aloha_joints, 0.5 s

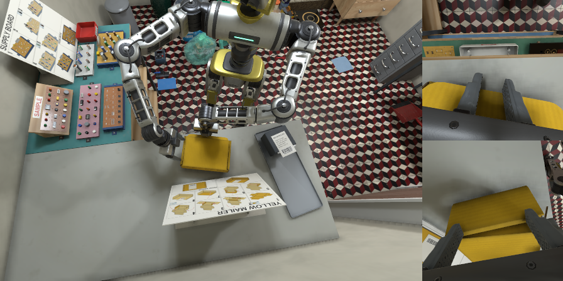R joints 91 38 -115 75 122 -58 -72, 512 -173 82, -5 39 -92, -99 -11 1, 90. L joints 78 -1 -102 79 80 -77 90, 391 -77 41, 0 0 -100, -12 99 0, 31. Torso joints 473. Base. Camera 722 1 935, -32 -5 -95, -23 97 3
[1.359, -0.019, -1.781, 1.386, 1.399, -1.336, 1.570, 0.28, 1.596, 0.662, -2.013, 1.311, 2.130, -1.013, -1.262, 0.82, 0.473, 0.000, 0.000, 0.000]

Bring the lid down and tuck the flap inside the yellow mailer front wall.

[1.445, -0.006, -1.721, 1.363, 1.474, -1.399, 1.510, 0.28, 1.581, 0.656, -2.024, 1.309, 2.111, -0.989, -1.263, 0.82, 0.473, 0.000, 0.000, 0.000]
